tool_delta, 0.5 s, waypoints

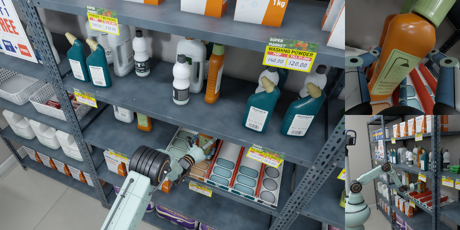R 177 926 794, 66 0 75, 75 2 -66, 92, tips 0 -54 146, 43 30 146, -46 29 146. Base. Camera 1071, 0 69 72, 100 0 0

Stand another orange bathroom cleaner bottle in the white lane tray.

R500499502503501499485t500532494i489476497m511483498 B500500500
